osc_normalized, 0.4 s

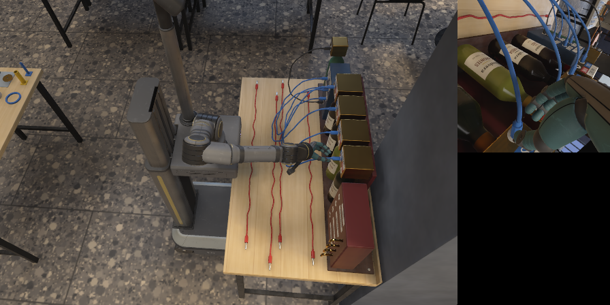R 522 -86 319, 86 -14 -48, 1 97 -25, 25, tips 13 21 105, 18 58 105, 3 58 105. Base. Camera 270 -793 1476, -9 52 -85, 100 8 -5

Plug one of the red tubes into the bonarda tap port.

[-0.211, -0.265, 0.147, 0.170, 0.102, -0.292, 0.39, 0.000, 0.000, 0.000, 0.000, 0.000, 0.000, 0.000, 0.000, 0.000, 0.000, 0.000, 0.000]
